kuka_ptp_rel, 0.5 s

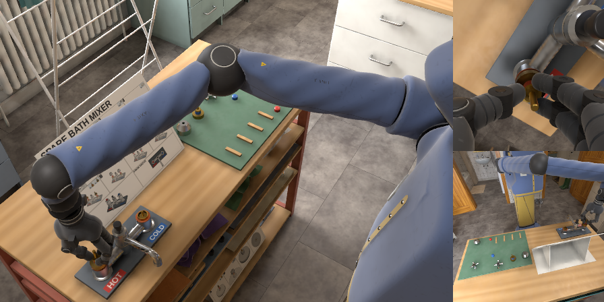R joints 101 -16 -105 59 -82 20 -43, 782 318 106, -5 -3 -100, -89 -45 6, 7, tips 0 -15 175, 15 13 177, -15 15 177. Torso joints 688. Base. Camera 175 694 1192, 33 -58 -74, -88 -48 -1

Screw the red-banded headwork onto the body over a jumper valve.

PTP_REL {A1 -2.69, A2 3.02, A3 5.46, A4 2.32, A5 -1.14, A6 -4.65, A7 50.29}
GRIP(0.0)
